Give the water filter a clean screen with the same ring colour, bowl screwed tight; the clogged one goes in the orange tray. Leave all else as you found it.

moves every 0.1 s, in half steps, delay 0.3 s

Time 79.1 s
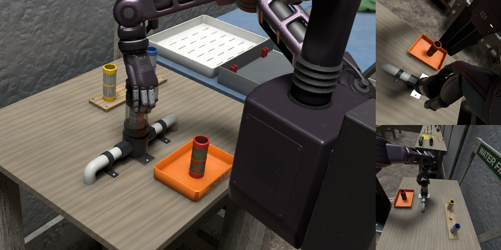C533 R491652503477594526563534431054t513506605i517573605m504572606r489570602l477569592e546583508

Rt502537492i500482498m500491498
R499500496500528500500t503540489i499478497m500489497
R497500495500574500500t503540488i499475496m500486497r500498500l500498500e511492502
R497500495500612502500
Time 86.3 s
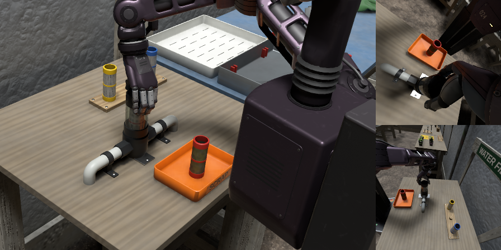C533 R490652503477594525562534430054t513506605i517574606m504572606r489570602l477571592e546585509

Rt502537491i500482498m500491497
R499500496502526500500t503540489i500479498m500489498
R498500492502574500500t503539488i499476497m500485498r500498500l500498500e510486500
R496500493502610502500i499475497e519482504
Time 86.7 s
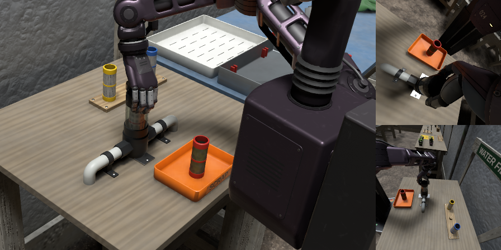C533 R490652503477594525562534430052t513509605i518574605m503573605r489568602l476570592e546585509

R496500493502626502500e528494514
R495500495502628502500e538508524
R495500495502630502500e538506522
R495500497502630502500
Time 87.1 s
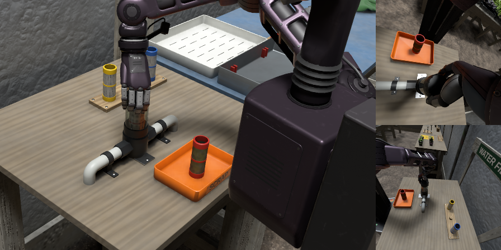C533 R490653503498594534508534406051t513509605i518573605m503572605r489567602l476568592e549583511

R495500497502630500500e527476502
R496500499502630500500e520472496
R496500499502630500500e515476495
R496500501502628498500e509482494
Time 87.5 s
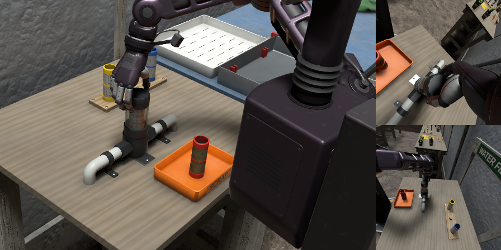C533 R490653503525594523431534436051t513509605i518573605m503573605r489566602l476568592e556582514

R498500500502630498500e503488495
R498500500502628498500e493486489
R500500502502630498500e485488487
R500500502502630498500
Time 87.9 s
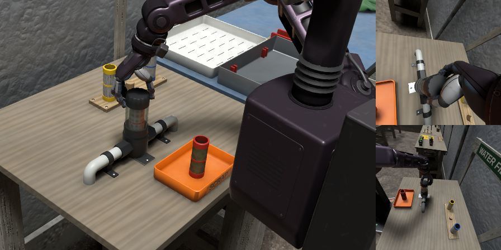C533 R490653503533594494407534513051t513509604i518573605m503573605r489566602l476568592e559579513

R502500502500630498500e472492484
R502500500499628496500
R504500499497630497500i498475496m502484497
R504500499498630498500
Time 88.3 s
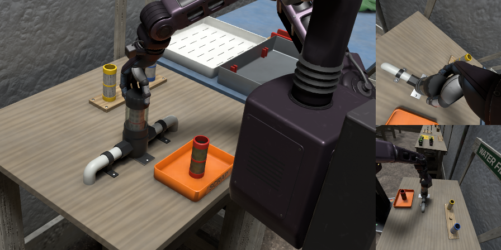C533 R490653503516594471452533581051t512510604i518574605m503573605r489566602l476568592e556576510

R505500497498630498500e463494473
R505500497498630498500e462490467
R505500495498628500500
R503500495498600500500
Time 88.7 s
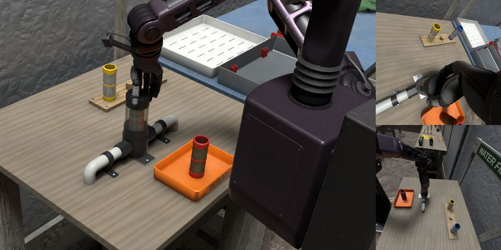C533 R490653503487594469534534588051t513510604i517574605m504573605r489566602l476568592e548574505

R503500497498554500500
R502500498
hold
hold
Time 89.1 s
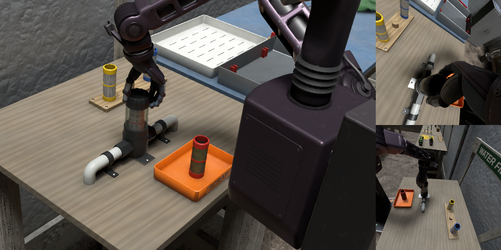C533 R490653503471595484582533547051t513510604i517573605m504573605r489566602l476568592e543574501

R502498498t501520497i499487499m500492499
R502496498t499500500i500500501m500499500
Rt500498500i500502500m500502500r500502500l500502500
R502498498498492502500t500496500i500504500m500504500r500505500l500504500
R500500500498450502500t500489499i500508500m500509500r500512500l500509499e513494505
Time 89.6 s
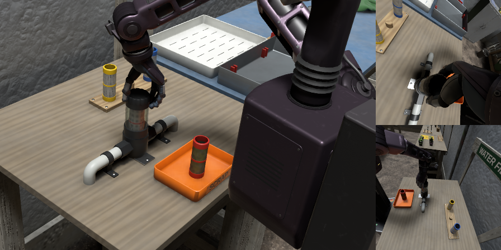C533 R490653503471595484582533546053t513508605i518574605m503573605r489566602l476568592e543574501

R498500500498404502500t499490499i500508500
R496498501500378500500t499494500i500502500m500502500l501505499
R496498501500374500500t499500501i500495500m500497500l501503499e534502525
R494500499500372500500t500503501
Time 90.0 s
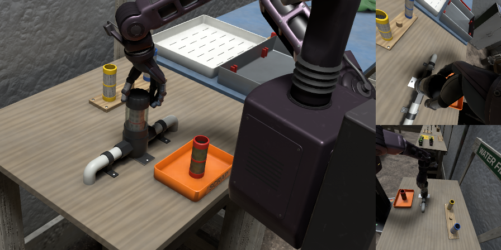C533 R490653503477594475563534570070t513499604i518582606m503581605r489576603l476576591e546573502

R493500497500372500500t500503500
R495500495500372500500e536520531
R497498495500372500500
R497498495500372500500
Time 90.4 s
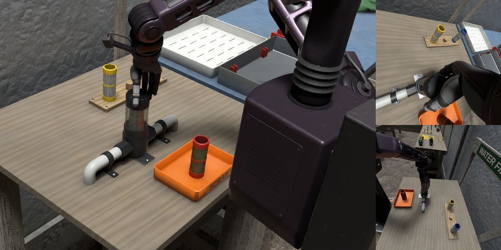C533 R490653503506594466485534593065t513500605i518578606m503578605r489578602l477579590e552576508

R496500493500372500500e527538531
R496500493500372500500e520540526
R498500492500372500500e512546524
R501500494500372500500e505550521
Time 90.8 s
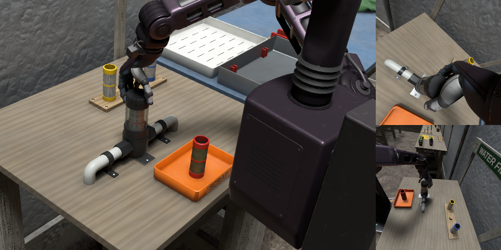C533 R490653503532594487414534537064t513501604i518577606m503578605r489578602l477579590e559582515

R503500493500372500500
R503498493500372500500
R503500493500370500500e478536501
R503500493500370500500e468500487
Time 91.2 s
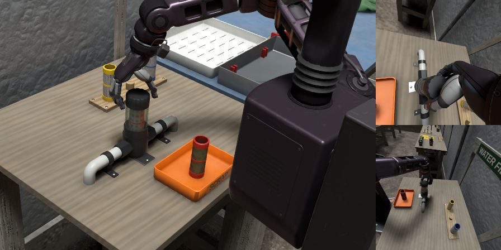C533 R490653503532594513413534465064t513501604i518577606m503578605r489578602l477579590e560591519

R505498493500370500500e461466474
R505498495502370500500e460452466
R506498499502372500500e459458464
R504498501500372500500e464464465
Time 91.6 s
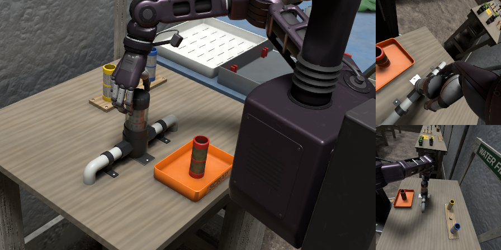C533 R490653503510594532473534410064t513501604i518577606m503578605r489578602l477579590e554593517

R504498501500380500500e469472470
R502498500500420500500
R502500498
R500500498500494500500
